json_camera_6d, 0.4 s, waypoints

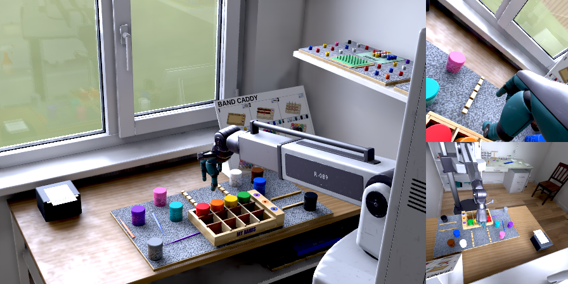R -15 132 1862, -2 91 41, -40 -38 83, 32, tips 15 12 122, 15 83 123, 6 36 86, -8 32 78, -18 32 70. Base. Camera 1000, 3 -91 -41
{"arm": {"position": [-0.015, 0.132, 1.862], "rotation": [-0.917, 0.143, -0.374, -0.399, -0.381, 0.834], "gripper": 0.032, "thumb": [0.015, 0.012, 0.122], "index": [0.015, 0.083, 0.123], "middle": [0.006, 0.036, 0.086], "ring": [-0.008, 0.032, 0.078], "little": [-0.018, 0.032, 0.070]}, "base": [0.000, 0.000, 0.000]}

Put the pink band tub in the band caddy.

{"arm": {"position": [-0.165, 0.132, 1.878], "rotation": [-0.961, 0.087, -0.262, -0.274, -0.400, 0.875], "gripper": 0.032, "thumb": [0.015, 0.012, 0.122], "index": [0.015, 0.083, 0.123], "middle": [0.006, 0.036, 0.086], "ring": [-0.009, 0.032, 0.077], "little": [-0.018, 0.032, 0.071]}, "base": [0.000, 0.000, 0.000]}
